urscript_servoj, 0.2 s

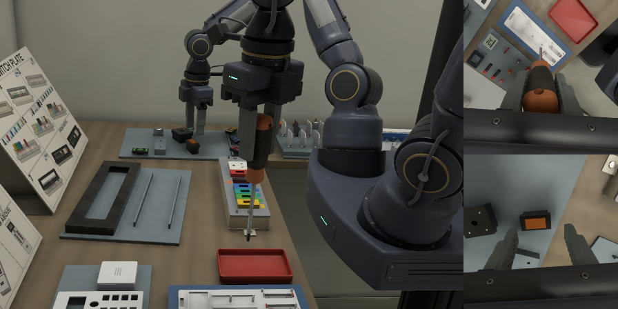R joints 42 28 26 103 -40 52 -17, 423 -374 85, 0 0 -100, -39 92 1, 57. L joints -41 1 -35 106 -20 77 -41, 364 251 281, 0 0 -100, -79 -61 1, 33. Torso joints 507. Base. Camera 481 869 529, -12 -91 -38, -99 10 7
servoj([0.7257, 0.4861, 0.4473, 1.8012, -0.6983, 0.9028, -0.2923]) # right
rq_move(124) # right
servoj([-0.7192, 0.0202, -0.6091, 1.8424, -0.3409, 1.3380, -0.7162]) # left
rq_move(179) # left
set_torso([0.507])
set_base([0.000, 0.000, 0.0000])

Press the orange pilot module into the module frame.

servoj([0.7234, 0.4972, 0.4378, 1.7855, -0.7056, 0.9003, -0.2838]) # right
servoj([-0.7195, 0.0197, -0.6087, 1.8416, -0.3411, 1.3392, -0.7159]) # left
rq_move(255) # left
